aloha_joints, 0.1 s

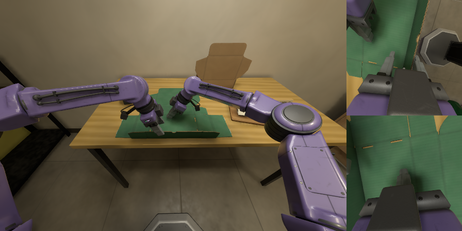R joints 108 20 71 71 -27 -73 -30, 592 10 20, 1 51 -86, 100 0 2, 0. L joints 129 36 66 107 -34 -77 -7, 464 48 76, 8 -31 -95, -100 -2 -8, 51. Torso joints 494. Base. Head -1 43. Camera 130 -1 456, 73 -1 -68, -2 -100 0
[2.252, 0.636, 1.158, 1.868, -0.590, -1.339, -0.124, 0.54, 1.878, 0.351, 1.233, 1.233, -0.472, -1.270, -0.526, 0.00, 0.494, 0.000, 0.000, 0.000, -0.018, 0.754]

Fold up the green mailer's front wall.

[2.190, 0.659, 1.162, 1.747, -0.553, -1.381, -0.229, 0.53, 1.861, 0.339, 1.227, 1.220, -0.471, -1.276, -0.532, 0.00, 0.494, 0.000, 0.000, 0.000, -0.019, 0.754]
